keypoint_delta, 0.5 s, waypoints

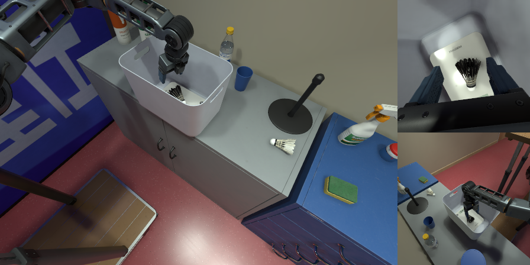R -93 528 580, -20 94 26, 78 -1 63, 75. Camera 1538, 3 86 51, 100 -3 0

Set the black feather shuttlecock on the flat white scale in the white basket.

R489415495522519488554492507
